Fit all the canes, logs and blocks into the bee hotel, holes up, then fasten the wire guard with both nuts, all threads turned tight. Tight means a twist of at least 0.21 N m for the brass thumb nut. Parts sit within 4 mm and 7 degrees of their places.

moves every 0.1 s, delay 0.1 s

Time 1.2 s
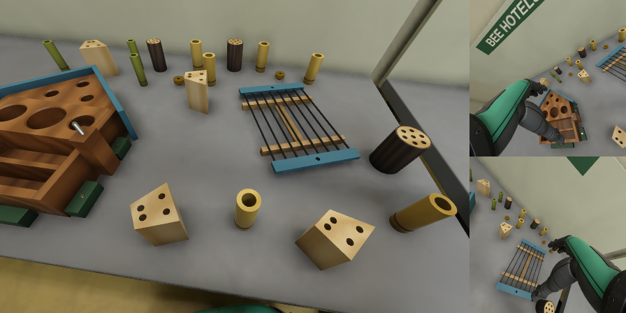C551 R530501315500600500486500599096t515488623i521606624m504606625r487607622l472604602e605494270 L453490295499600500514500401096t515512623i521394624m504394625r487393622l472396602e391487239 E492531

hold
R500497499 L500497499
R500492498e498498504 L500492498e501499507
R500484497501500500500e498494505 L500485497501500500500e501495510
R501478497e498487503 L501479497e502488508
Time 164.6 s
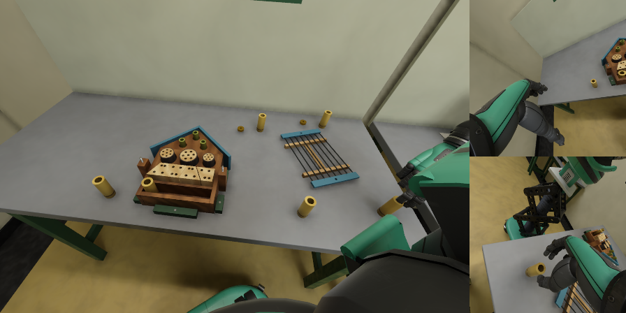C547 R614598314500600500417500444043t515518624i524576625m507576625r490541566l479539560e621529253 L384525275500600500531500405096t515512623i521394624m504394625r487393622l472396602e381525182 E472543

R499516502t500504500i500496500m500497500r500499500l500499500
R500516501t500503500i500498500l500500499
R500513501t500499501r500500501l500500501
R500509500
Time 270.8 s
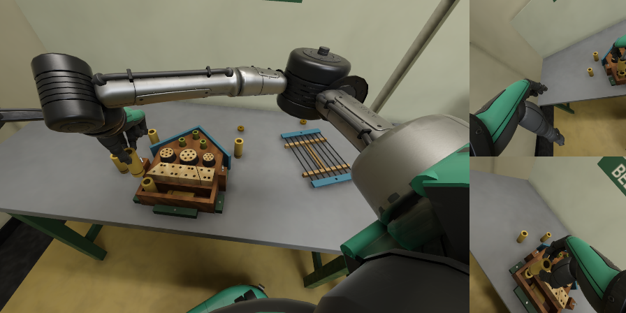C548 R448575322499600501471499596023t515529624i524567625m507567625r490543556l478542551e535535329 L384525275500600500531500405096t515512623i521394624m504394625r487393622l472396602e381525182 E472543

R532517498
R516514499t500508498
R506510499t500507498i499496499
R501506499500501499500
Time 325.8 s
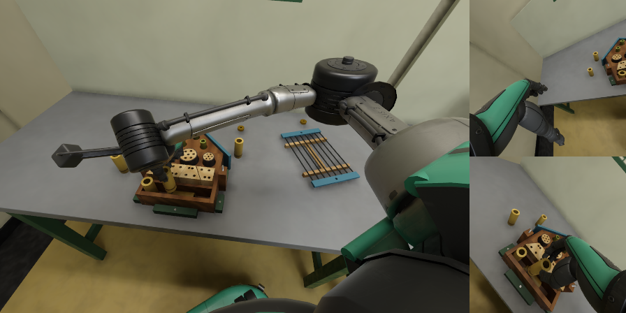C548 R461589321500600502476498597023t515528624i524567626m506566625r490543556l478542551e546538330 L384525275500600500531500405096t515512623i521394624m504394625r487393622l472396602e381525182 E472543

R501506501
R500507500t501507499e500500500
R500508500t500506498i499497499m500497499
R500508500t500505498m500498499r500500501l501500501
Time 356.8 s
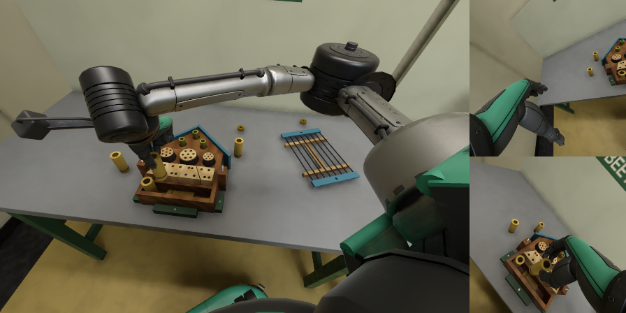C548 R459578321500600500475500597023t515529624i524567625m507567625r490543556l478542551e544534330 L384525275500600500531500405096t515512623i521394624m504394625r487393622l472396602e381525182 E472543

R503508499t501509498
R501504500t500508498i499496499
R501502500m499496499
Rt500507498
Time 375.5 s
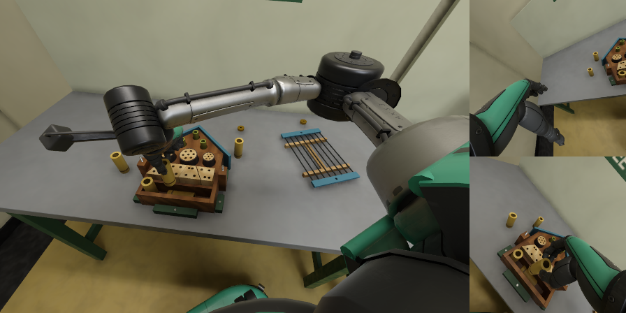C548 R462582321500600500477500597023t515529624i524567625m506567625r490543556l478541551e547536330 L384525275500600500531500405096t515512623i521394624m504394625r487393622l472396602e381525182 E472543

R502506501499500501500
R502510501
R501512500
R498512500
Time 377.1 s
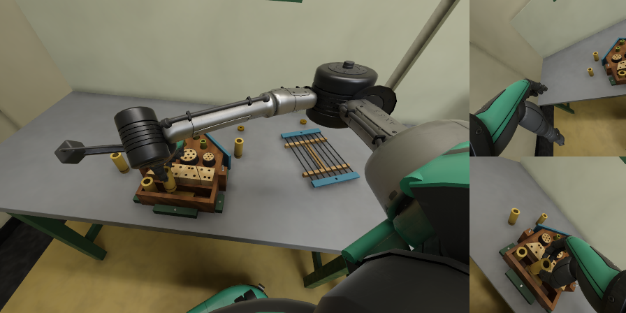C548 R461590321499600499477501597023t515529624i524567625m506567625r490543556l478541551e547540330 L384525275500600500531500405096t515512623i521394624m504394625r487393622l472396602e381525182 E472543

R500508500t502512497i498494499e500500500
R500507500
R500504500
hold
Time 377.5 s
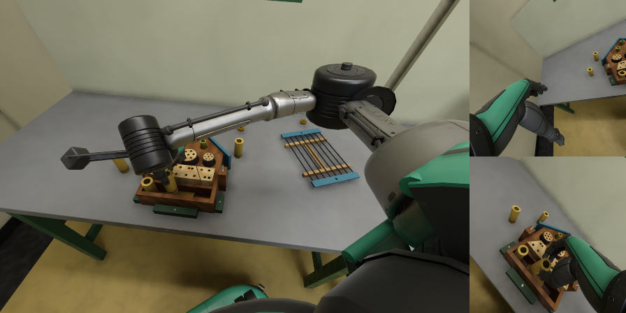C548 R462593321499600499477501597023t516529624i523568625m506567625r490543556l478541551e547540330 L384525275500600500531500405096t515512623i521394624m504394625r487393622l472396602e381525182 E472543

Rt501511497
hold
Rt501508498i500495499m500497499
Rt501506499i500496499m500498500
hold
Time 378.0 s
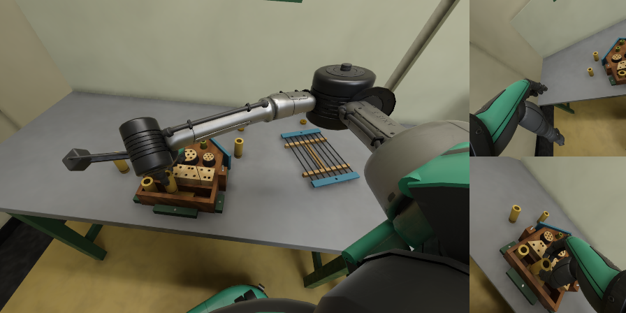C548 R462593321499600499477501597023t516529624i524568625m506567625r490543556l478541551e547541330 L384525275500600500531500405096t515512623i521394624m504394625r487393622l472396602e381525182 E472543

R500504500
R500509500t500506498
R500514499i499497499r500500501l500500501
R500516500t500505499m500498499r500499501
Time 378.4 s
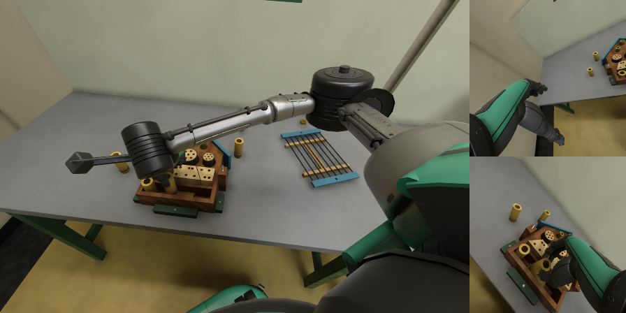C548 R461596321499600499476501597024t516529624i524568625m506567625r490543556l478541551e547542330 L384525275500600500531500405096t515512623i521394624m504394625r487393622l472396602e381525182 E472543

R500511500t500506499l501500501
R500505500t501509498i499495499m500496499
Rm500497499r500501499
Rt501510497l500500499
Rt501511497i500494499m500496499
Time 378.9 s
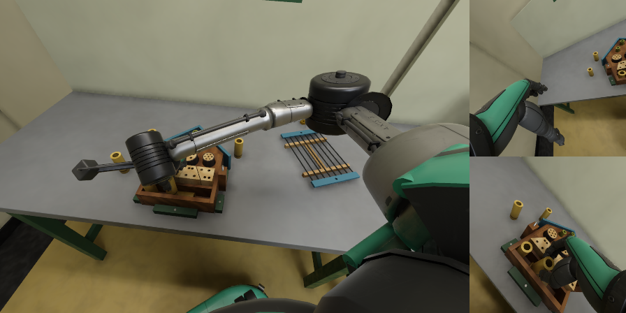C548 R461599321499600499476501597023t515529624i523568625m506567625r490543557l478541552e547544329 L384525275500600500531500405096t515512623i521394624m504394625r487393622l472396602e381525182 E472543

Rt501512497i500493499
Rt501512497i499493498m500495498
R501496500
R501490500t501511497
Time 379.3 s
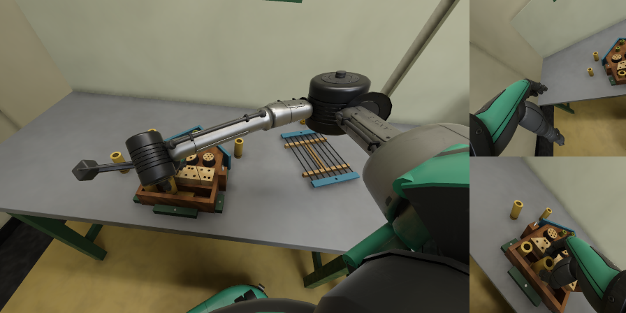C548 R461599321499600499476501597023t515529624i524567625m506567625r490543556l478541551e547544329 L384525275500600500531500405096t515512623i521394624m504394625r487393622l472396602e381525182 E472543

R500482500t501509498i499495499m500497499
R500478500t501507498i500496499m500498499
R500481500t501508498e499490501
R500488500e500492501
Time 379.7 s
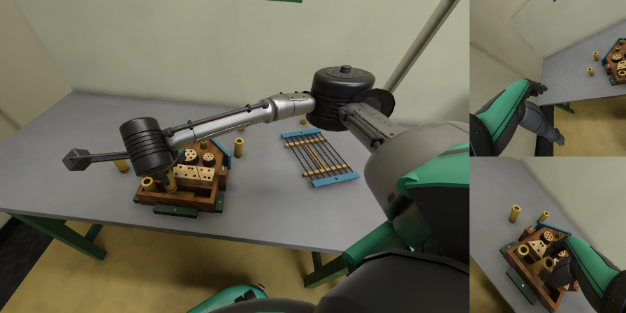C548 R462592321499600499477501597023t515529624i524568625m506567625r490543556l478541551e547541330 L384525275500600500531500405096t515512623i521394624m504394625r487393622l472396602e381525182 E472543

R500494500i499495499m500497499
hold
R500499500
hold
R500499499
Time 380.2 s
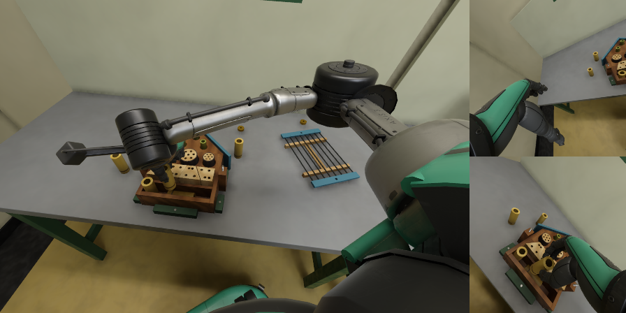C548 R461590321499600499477501597023t515529624i524568625m506567625r490543556l478541551e547539330 L384525275500600500531500405096t515512623i521394624m504394625r487393622l472396602e381525182 E472543

hold
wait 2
R500492500
R498482500
R487469501
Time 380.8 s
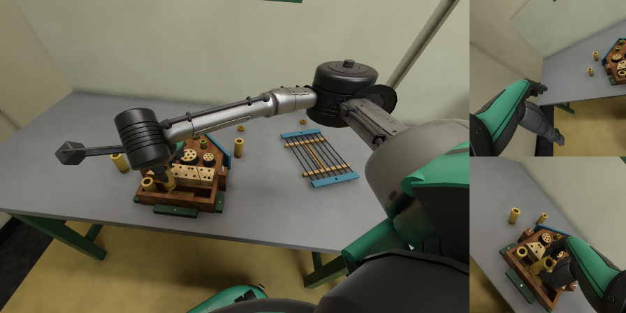C548 R461589321499600499477501597023t515529624i524568625m506567625r490543556l478541551e547539330 L384525275500600500531500405096t515512623i521394624m504394625r487393622l472396602e381525182 E472543

R472463502
R453471503e457485496
R439485503500499501500e447489491
R432496504t501509498i499494499e442494485
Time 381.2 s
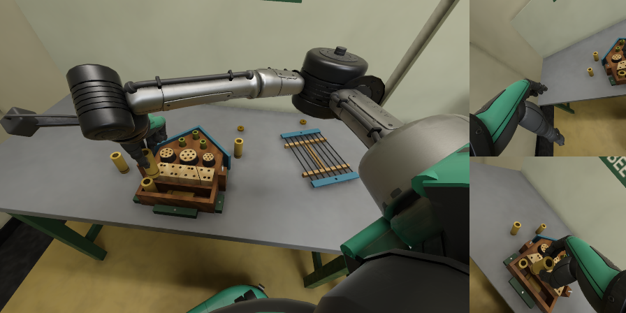C548 R451577322499600499477501597023t515529624i524568625m506567625r490543556l478541551e536534329 L384525275500600500531500405096t515512623i521394624m504394625r487393622l472396602e381525182 E472543

R431501505t502510497m500496499e441498479
R434510505t502512497i499493498m500495499e443502474
R441521504e450507472
R461540502t501512497i499492498e468517479
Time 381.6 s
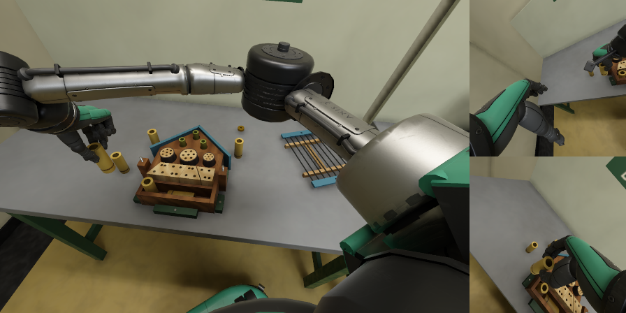C548 R424577323500600499476501597023t516530624i524568625m506567625r490543556l478541551e513532321 L384525275500600500531500405096t515512623i521394624m504394625r487393622l472396602e381525182 E472543

R483555501501500502500i499493498e487525489
R497556502
R501547502
R501531500t501510497e500523496
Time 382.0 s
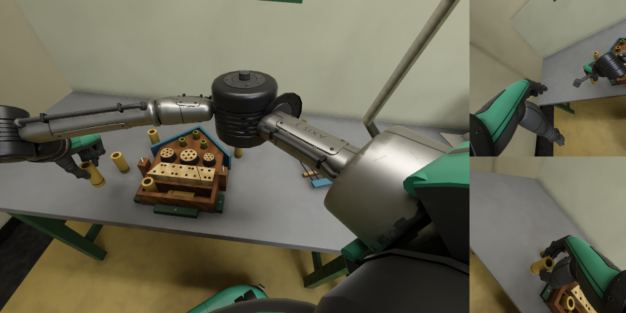C548 R413596324499600499476501597023t516530624i524568625m506567625r490543556l478541551e505541315 L384525275500600500531500405096t515512623i521394624m504394625r487393622l472396602e381525182 E472543

R501518499t501508498i499494499m500497499e502518497
R500508500t500506498i499495499m500498499
R500504500
R500502500
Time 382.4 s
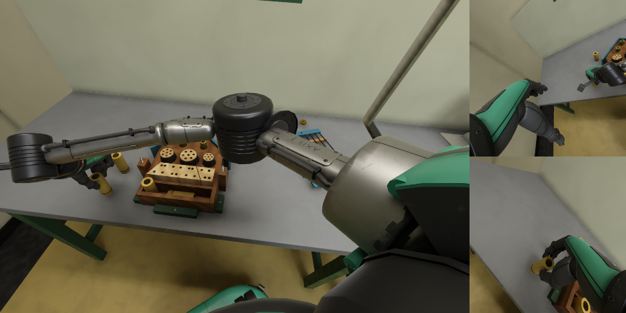C547 R413605324498600499476500597023t515529624i524568625m506567625r490543556l478541551e505548314 L384525275500600500531500405096t515512623i521394624m504394625r487393622l472396602e381525182 E472543

Rt501508499
hold
hold
R501500500t501508498
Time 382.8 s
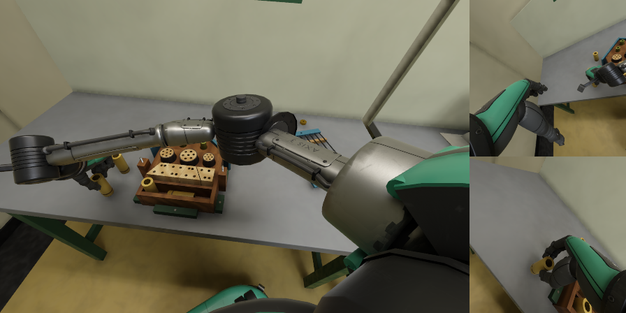C548 R413606324498600499476500597023t515529624i524568625m506567625r490543556l478541551e505548313 L384525275500600500531500405096t515512623i521394624m504394625r487393622l472396602e381525182 E472543

hold
Rt501506498i499496499m500498500
R500502500
R499505500499500499500
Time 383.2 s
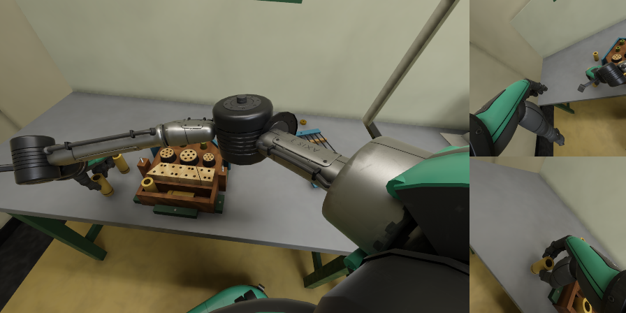C548 R413606324498600499476500597023t515529624i524568625m506567625r490543556l478541551e505548314 L384525275500600500531500405096t515512623i521394624m504394625r487393622l472396602e381525182 E472543

R499507500t501507498
R500506500t501508498i500495499
R501504500m500497499
hold
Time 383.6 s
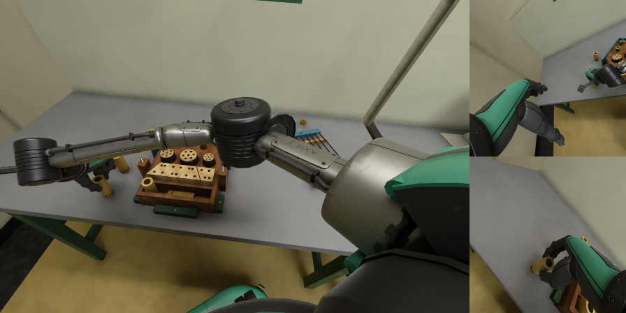C547 R413608324499600498476501597023t515529624i524568625m506567625r490543556l478541551e504549313 L384525275500600500531500405096t515512623i521394624m504394625r487393622l472396602e381525182 E472543

R500501500i499495499
R500500500
R500500500
hold
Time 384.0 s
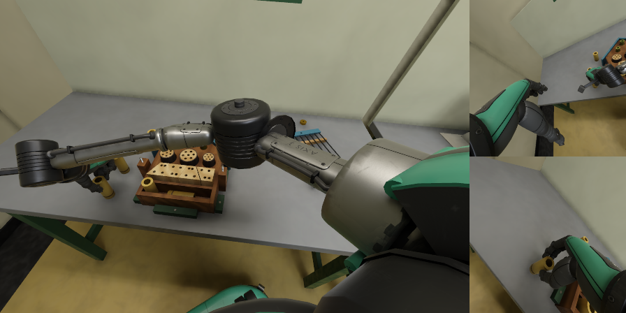C547 R413609324499600498476501597023t515529624i524568625m506567625r490543556l478541551e504549313 L384525275500600500531500405096t515512623i521394624m504394625r487393622l472396602e381525182 E472543

Rt501506499i499496499m500498499
Rt500502500i500499500m500499500
Rt500499500i500501500m500501500
Rt500499500i500502500m500502500
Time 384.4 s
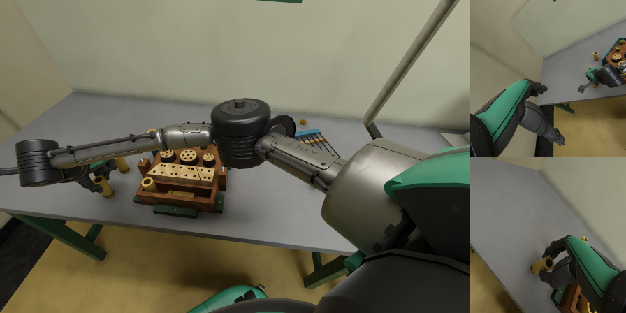C547 R413609324499600498476501597024t515528624i524568625m506567625r490543556l478541551e504549313 L384525275500600500531500405096t515512623i521394624m504394625r487393622l472396602e381525182 E472543

Rt500498500i500502500m500502500
Rt500498500i500503500m500503500
Rt500494500i500505500m500506500r500499501l500499501
Rt500488500i500511500m500511500r500500503l501498503
Rt500489500i500508500r500499505l501498505
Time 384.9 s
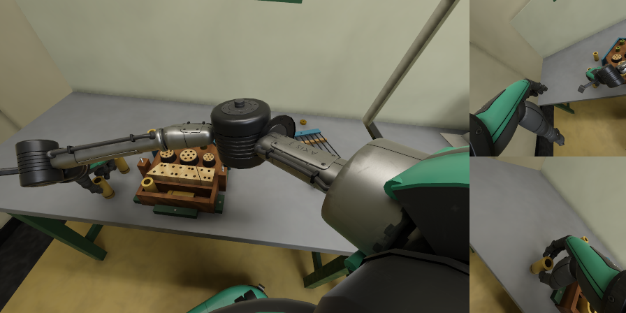C548 R413609324499600498476501597032t515525624i524572625m506571625r490543556l478541551e504549313 L384525275500600500531500405096t515512623i521394624m504394625r487393622l472396602e381525182 E472543

Rr500497505
Rr500498505
Rr500499504l500500502
Rt500499500
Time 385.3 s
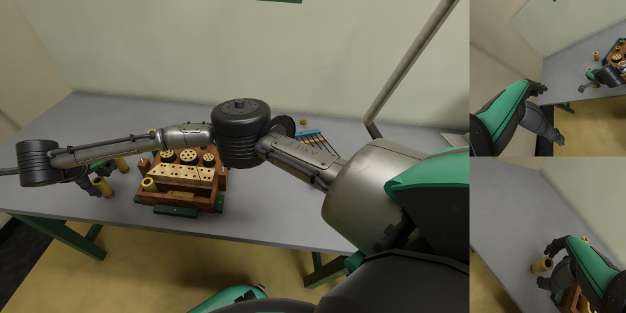C548 R413609324499600498476501597051t515514624i524580625m506580625r490540562l479539556e504549313 L384525275500600500531500405096t515512623i521394624m504394625r487393622l472396602e381525182 E472543

Rr500500502l500500502
Rr500500502
Rl501500502
hold
R500499500
R500492500
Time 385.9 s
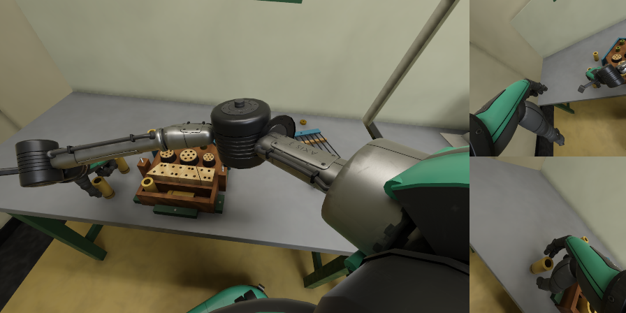C548 R413609324499600498476501597051t515514624i524580625m506580625r490540566l479539559e504549313 L384525275500600500531500405096t515512623i521394624m504394625r487393622l472396602e381525182 E472543

R500483500
R501469500
R501458500
R500456500501500499500
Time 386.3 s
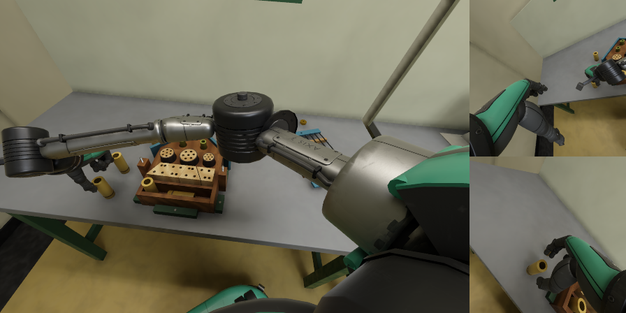C548 R413600324499600499476501597051t515514624i524580625m506580625r490540566l479539559e505547314 L384525275500600500531500405096t515512623i521394624m504394625r487393622l472396602e381525182 E472543

R500461500e497479502
R500473499
R500483499500500499500
R500492499
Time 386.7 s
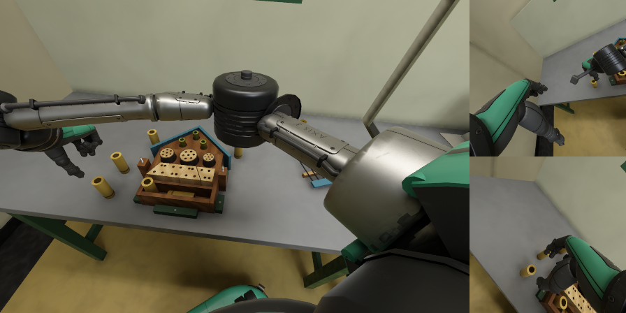C547 R413586324500600499476500597051t515514624i524580625m506580625r490540566l479539559e504539315 L384525275500600500531500405096t515512623i521394624m504394625r487393622l472396602e381525182 E472543

hold
hold
hold
R500507501501500500500t500501500
R499515501t500506500i499497500m500497500r500500499l500500499
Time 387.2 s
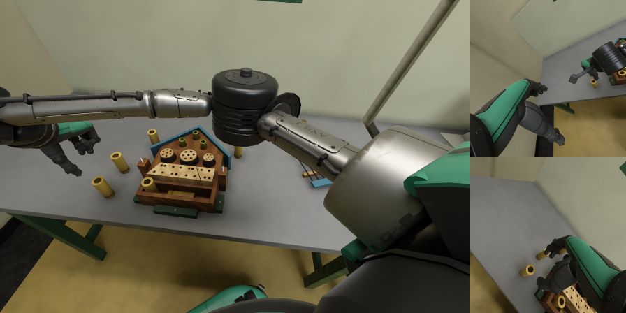C547 R413585324500600499476501597051t515514624i524580625m506580625r490540566l479539559e504538315 L384525275500600500531500405096t515512623i521394624m504394625r487393622l472396602e381525182 E472543

R498524500t500502500i500498500m500498500r500500499l500500501
R498528500t500502500l500500501
R499523500t500506499i500496499m500496499r500500499l500500499
R500514500t500501500i500499500m500499500r500500501l501500500
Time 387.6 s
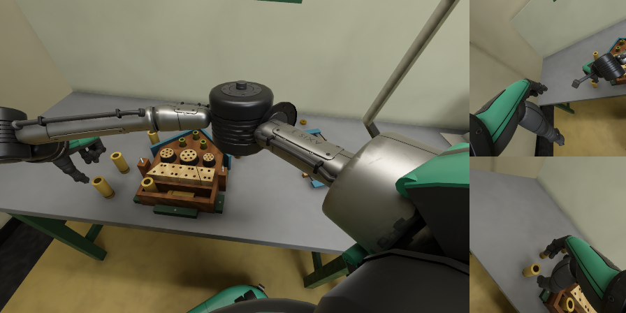C548 R412595324500600500476500597046t515517624i524578625m506578625r490540566l479539560e503542314 L384525275500600500531500405096t515512623i521394624m504394625r487393622l472396602e381525182 E472543

R501506500t500505500i500497500m500497500r500500499l500500499
R501504500t500497501i500500501m500500501r500500501l500500501
Rt500498500
Rt500497500i500501500
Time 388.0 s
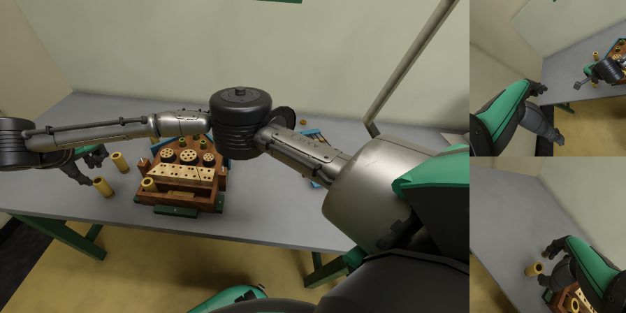C547 R412597324500600500476500597041t515519624i524575626m506576626r490540566l478539559e503545313 L384525275500600500531500405096t515512623i521394624m504394625r487393622l472396602e381525182 E472543

hold
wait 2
R500505500t500503500i500499500m500498499
R500511500t500507500i500496500m500496499r500500498l501500498
R500516499t500504500m500496500r500500499l501500500
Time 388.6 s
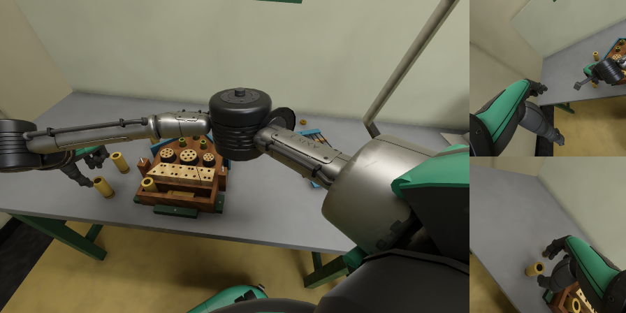C547 R412599324500600500476500597041t515519624i524576625m506575625r490540566l478539560e503545313 L384525275500600500531500405096t515512623i521394624m504394625r487393622l472396602e381525182 E472543

R499516499500500501500t500504500i500498500m500497500l500500499e499504499
R500513499t500501500i500498500r500500501l500500501
R500508500t500502500m500499500
Rt500508498i499495499m500496499r500500499l500500499
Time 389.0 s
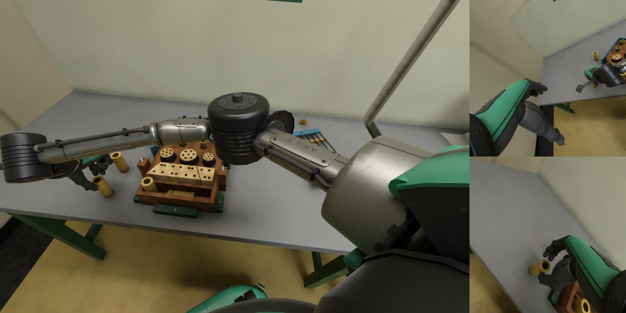C548 R412604324500600500476500597033t515523624i524572625m506572625r490540566l479539559e503547313 L384525275500600500531500405096t515512623i521394624m504394625r487393622l472396602e381525182 E472543

Rt500501500i500499500m500499500r500500501l501500500
Rt500498500
Rt500501501i500497501m500496501r500500501l500500501
R500500500i500496500
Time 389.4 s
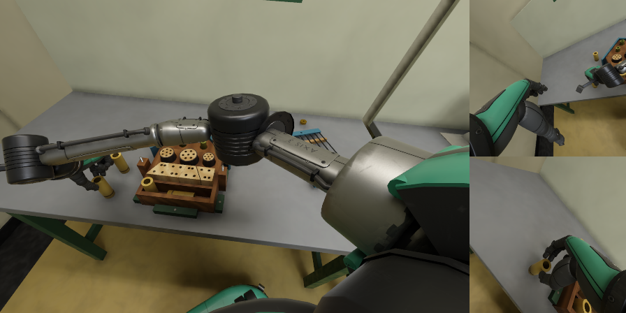C548 R412605324499600500476500597030t515525624i524570625m506570625r490540566l479539559e503547312 L384525275500600500531500405096t515512623i521394624m504394625r487393622l472396602e381525182 E472543

Rt500501500i500499500m500499500
Rt500507498i500497499m500497498r500500498l500500499
Rt501512497i499494499m500495498r500500497l501500497
Rt501513497m500493498r500500497
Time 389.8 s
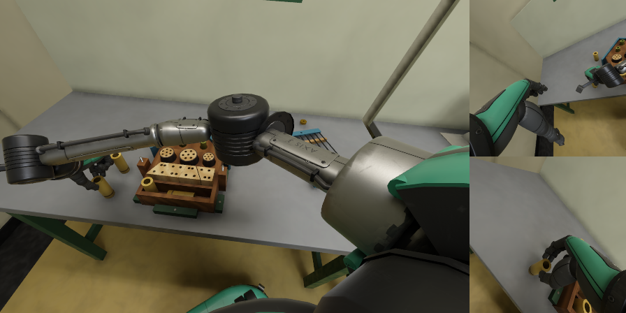C548 R412605324500600500476500597024t515528624i524567625m506567625r490540565l478539559e503547312 L384525275500600500531500405096t515512623i521394624m504394625r487393622l472396602e381525182 E472543

Rt501513497i499493498r500500497l501501497
Ri499493498m499493498r500500497l501501497
Rt501512497r500500497
Rt501511497i500494498m500494498r500500497l500500498
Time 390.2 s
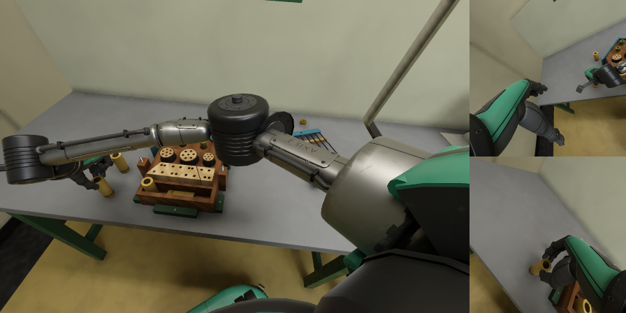C548 R412605324500600500476500597023t515528624i523566625m506566625r490540561l479540555e503547312 L384525275500600500531500405096t515512623i521394624m504394625r487393622l472396602e381525182 E472543

Rt501510498i500495499m500496499r500500497l500500498
Rl500500498
Rt500509498r500501498l500501498
Rt500508498i499495499
R501500500t500507499i499496499m500497499
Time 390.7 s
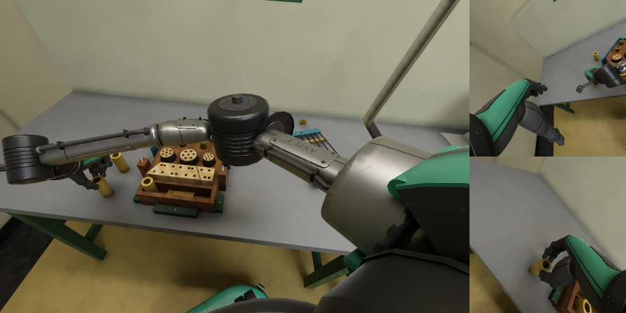C548 R412605324499600500476500597023t515528624i524566625m506566625r490540558l479540552e503547312 L384525275500600500531500405096t515512623i521394624m504394625r487393622l472396602e381525182 E472543

Rt500506499i499497499r499501499l500501499
Rt500505499m500498499r499502500l500501500
R500497500t500504499l500500501
R500491500r500500502
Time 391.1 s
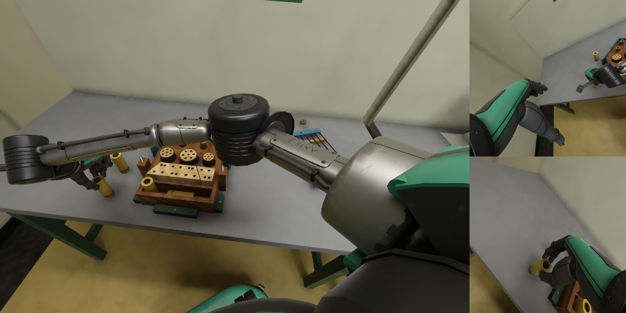C548 R412605324499600500476500597024t515528624i524567625m506566625r490542557l478542552e503547313 L384525275500600500531500405096t515512623i521394624m504394625r487393622l472396602e381525182 E472543

R500478500t500505499l501499502
R500463500t500506498
R502449500t501507498
R507441499r500501499l500500499e505467509
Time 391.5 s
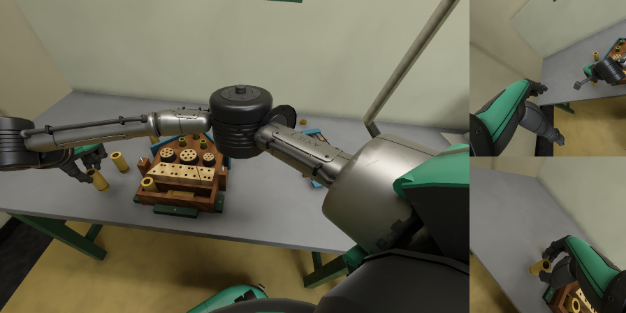C548 R412594324499600500476500597024t515528624i524566625m506566625r490542559l479541554e504544313 L384525275500600500531500405096t515512623i521394624m504394625r487393622l472396602e381525182 E472543

R522446498t501509498i499495499m500496499r500501498l500501498e517463516
R543463497t501511497i499494498m500495498e535474524
R560481497t501512497r500501498e550491528
R568493496e556500526
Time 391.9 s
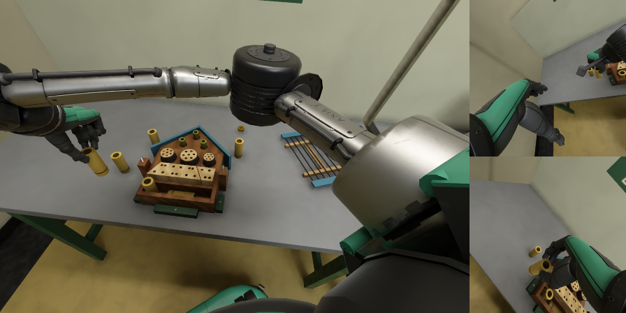C547 R424576323499600501476499597023t515528624i524566625m506566625r490542557l478541552e511532320 L384525275500600500531500405096t515512623i521394624m504394625r487393622l472396602e382525182 E472543

R568499496i499494499l500500499e556503520
R566503496t501513497i499493499m500495499e557504515
R559508496e552505509
R547515496e543507505
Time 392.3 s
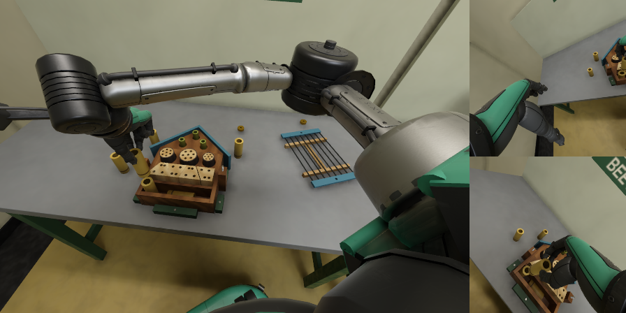C548 R451575322499600501476499597023t515529624i524566625m506566625r490543556l478541551e534532329 L384525275500600500531500405096t515512623i521394624m504394625r487393622l472396602e381525182 E472543

R532517498t500510497i499494498
R516515499t500508498i499495499m501496499
R505510500500500499500t500506499i499496499m501497499
R501506499
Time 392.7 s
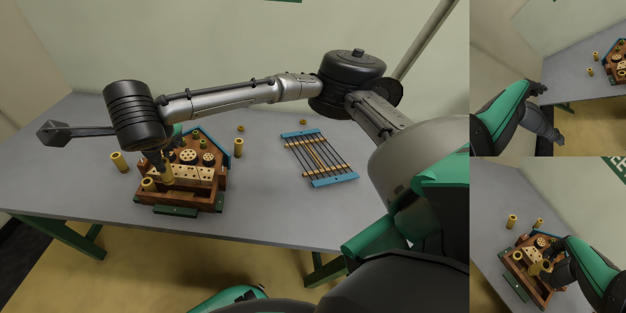C548 R462581321499600500476500597023t515528624i524566625m506566626r490543556l478541551e547535330 L384525275500600500531500405096t515512623i521394624m504394625r487393622l472396602e381525182 E472543

Rt501506499l501500501
R501501500t501506499i500497499m500498499r500499501
Rt501505499r500499502l501499502
Rr500499502
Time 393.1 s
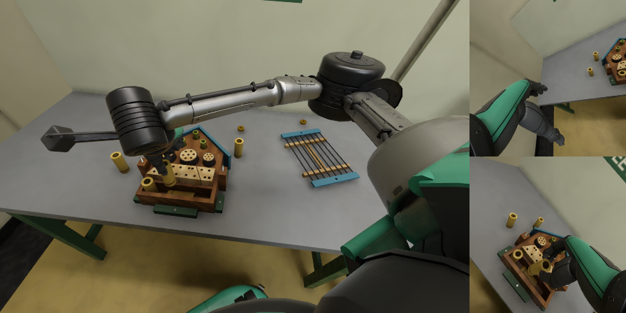C548 R462582321500600500476500597024t515528624i524566625m507566625r490543557l479541552e547536330 L384525275500600500531500405096t515512623i521394624m504394625r487393622l472396602e381525182 E472543

Rr500499502l500499502
hold
hold
R500501500499500500500t500506498
R500503500498500499500
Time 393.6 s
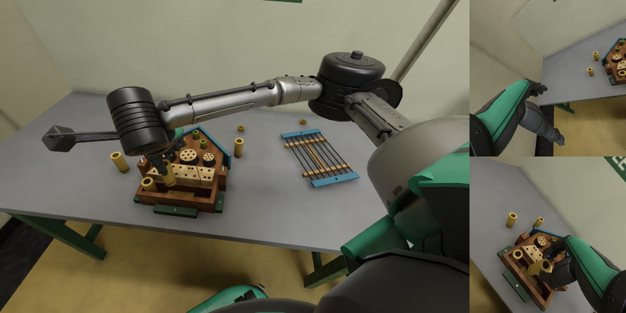C548 R462582321500600500476500597024t515528624i524566625m507567625r490541559l478540554e548536330 L384525275500600500531500405096t515512623i521394624m504394625r487393622l472396602e381525182 E472543

R500508500r500501499
R500511500t501509498i499495499m500496499l500501499
R499512500t502511497i499494498m499495498r500501498l500501498
R497511501t502512497i499493498r499501498
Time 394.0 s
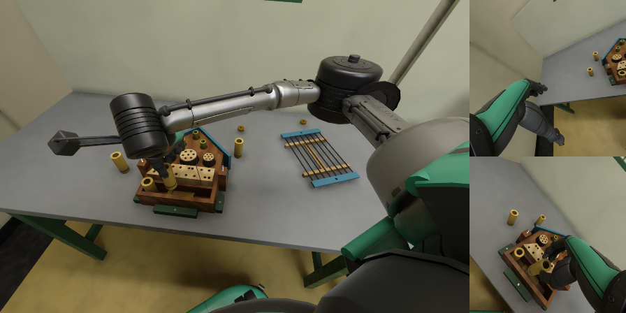C548 R462586321501600498476502597023t515528624i524566625m507566625r490542559l478541553e547537330 L384525275500600500531500405096t515512623i521394624m504394625r487393622l472396602e381525182 E472543

R497508500
R498504500t501513497m500495499r500500498l500501499
R499501500r500500499
R500501500t501511498i499494499
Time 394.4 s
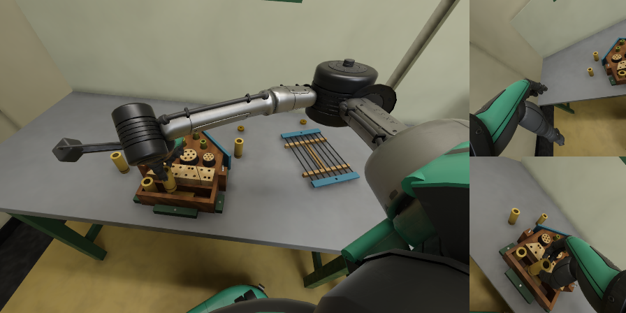C548 R461589321501600499476502597023t515529624i524566625m506566625r490543556l478542551e547539330 L384525275500600500531500405096t515512623i521394624m504394625r487393622l472396602e381525182 E472543

Rt501508498i499495499m500497499
Rt501507498
R500499500t501506499i499496499m500498499
Rt500505499r500500501l501499501
